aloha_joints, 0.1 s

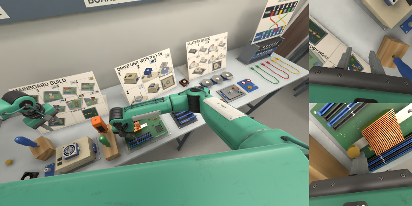R joints 61 1 -99 90 63 -84 -80, 407 117 891, -5 -5 -100, -12 -99 6, 0. L joints 78 80 -100 110 -100 71 80, 466 478 1000, -1 1 -100, -75 66 1, 42. Torso joints 800. Base. Camera 126 -6 1581, 58 -8 -81, -13 -99 0
[1.362, 1.390, -1.742, 1.912, -1.746, 1.239, 1.401, 0.38, 1.067, 0.023, -1.729, 1.578, 1.108, -1.471, -1.390, 0.00, 0.800, 0.000, 0.000, 0.000]

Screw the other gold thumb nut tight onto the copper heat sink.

[1.361, 1.387, -1.742, 1.910, -1.746, 1.239, 1.402, 0.38, 1.012, 0.032, -1.663, 1.573, 1.056, -1.523, -0.946, 0.00, 0.800, 0.000, 0.000, -0.001]
